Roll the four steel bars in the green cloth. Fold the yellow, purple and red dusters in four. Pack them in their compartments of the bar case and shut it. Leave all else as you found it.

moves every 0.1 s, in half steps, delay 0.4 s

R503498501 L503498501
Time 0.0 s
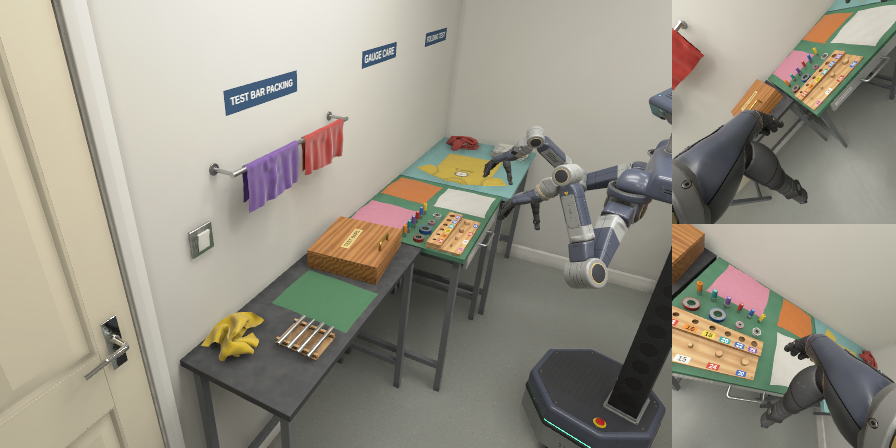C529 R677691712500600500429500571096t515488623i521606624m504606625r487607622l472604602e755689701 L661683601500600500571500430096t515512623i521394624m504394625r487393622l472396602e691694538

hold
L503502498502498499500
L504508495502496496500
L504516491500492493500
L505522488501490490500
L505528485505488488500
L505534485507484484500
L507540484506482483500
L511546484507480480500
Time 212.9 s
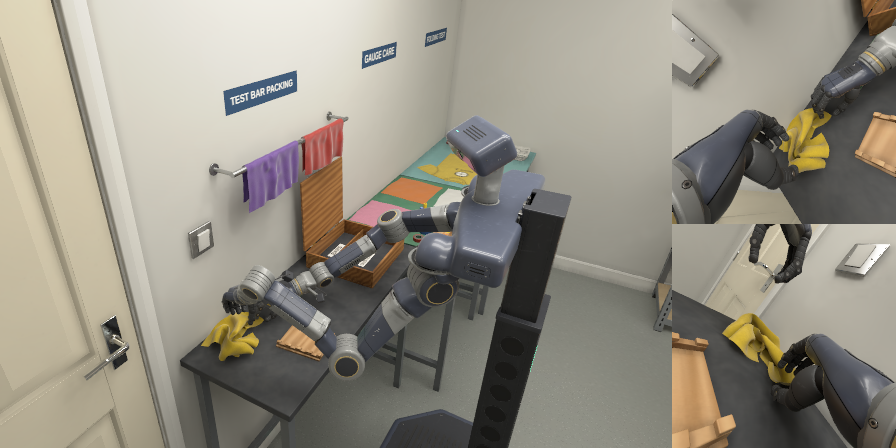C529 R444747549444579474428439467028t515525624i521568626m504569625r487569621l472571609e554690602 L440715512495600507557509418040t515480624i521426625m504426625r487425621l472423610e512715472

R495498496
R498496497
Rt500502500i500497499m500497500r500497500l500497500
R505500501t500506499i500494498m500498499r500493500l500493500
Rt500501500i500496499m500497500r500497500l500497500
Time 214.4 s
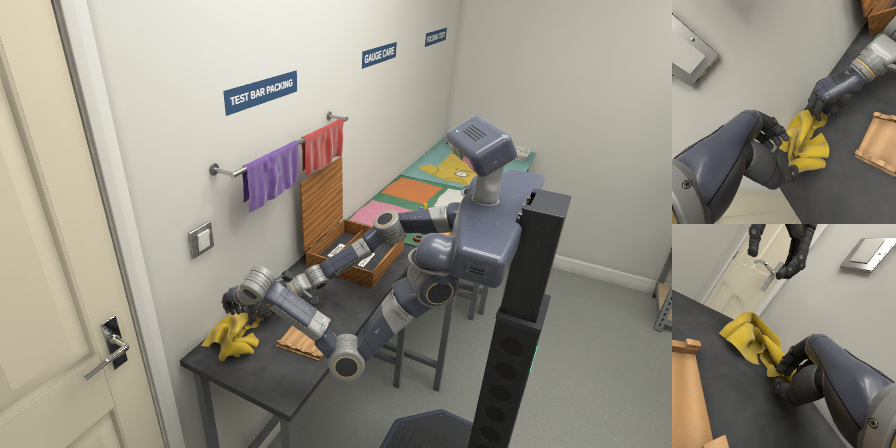C529 R441749548444579474428439467011t515534623i521560625m504561625r487560621l472561610e551688596 L440715512495600507557509418040t515480624i521426625m504426625r487425621l472423610e512715472

Rt502521492i500490496m500495498r500496500l500496500
Rt503527487i499486494m501492497
Rt504528484i499483492m501492496
Rt505527485i498482492r500499500
Rl500499500
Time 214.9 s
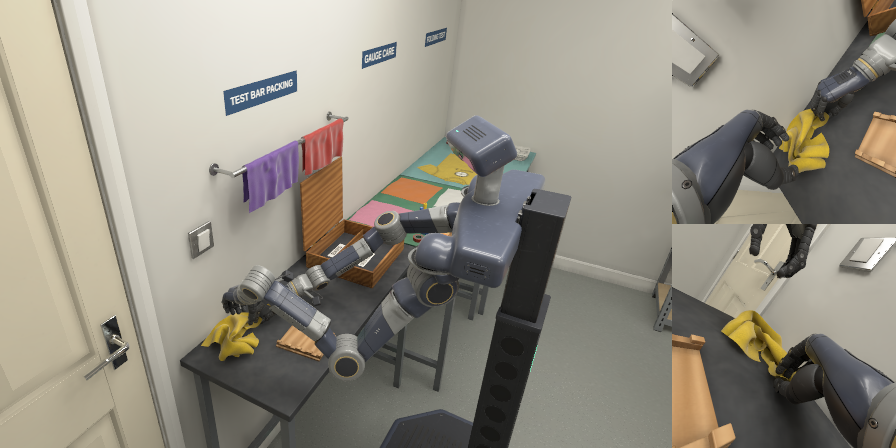C529 R442749548444579474428439467003t515538623i521556625m504557625r487555622l472557610e552689597 L440715512495600507557509418040t515480624i521426625m504426625r487425621l472423610e512715472

Ri492488494m500491496r500498500
Rl500498500
Ri494487494
Ri498484493
Rt506521487
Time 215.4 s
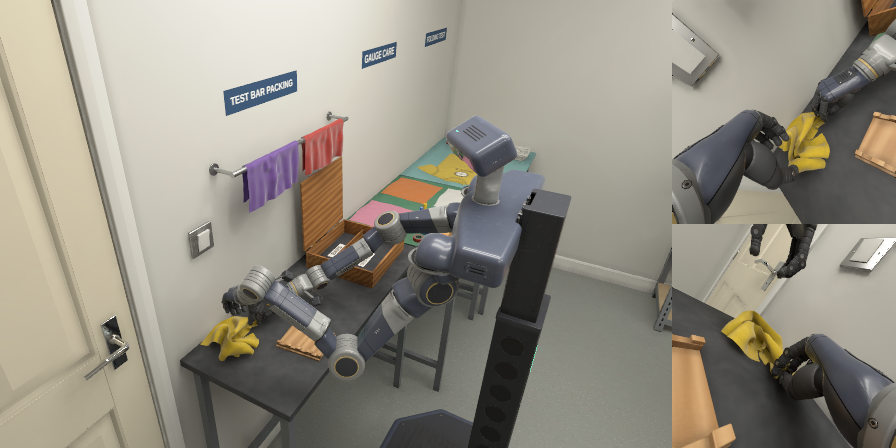C529 R442749548444579474428439467000t515551619i527549623m505556624r487552622l472554610e552689597 L440715512495600507557509418040t515480624i521426625m504426625r487425621l472423610e512715472

Rm501489495r500499500
Ri500482491
Rm502486494
Rl500499500
hold
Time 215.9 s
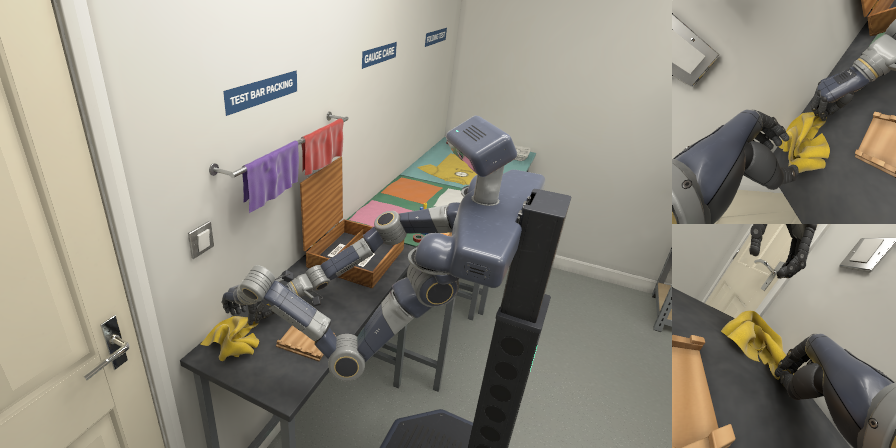C529 R442749548444579474428439467000t512552618i519553625m503557625r487550622l472552610e551689597 L440715512495600507557509418040t515480624i521426625m504426625r487425621l472423610e512715472

Rt507521488
R505496501
R508488502
R512480505
R517474509t507521487i497482491
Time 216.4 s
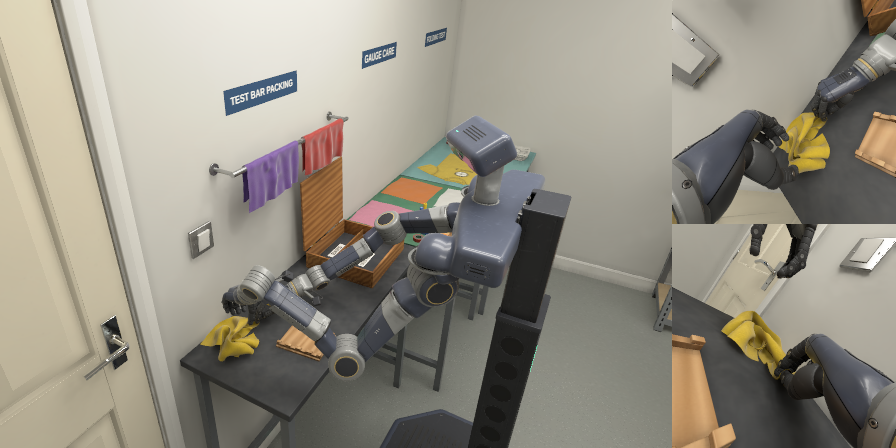C529 R442749548444579474428439466000t512552618i522552625m504558626r487549622l472551610e551689597 L440715512495600507557509418040t515480624i521426625m504426625r487425621l472423610e512715472

R522472510499502498500
R529474513501504495500
R535478512502506492500
R539478514504506491500
R542480517504506491500
